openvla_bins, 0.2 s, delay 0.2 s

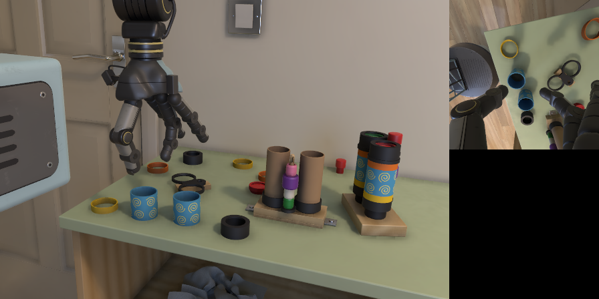R -137 11 787, -1 96 29, 55 -24 80, 63, tips 0 -44 176, 30 125 157, 0 42 178, -30 125 156. Camera 1144, 3 -95 -30

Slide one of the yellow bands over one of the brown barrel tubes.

104 142 134 127 135 129 106 128 128 128 128 128 128 128 128 128 128 128 128
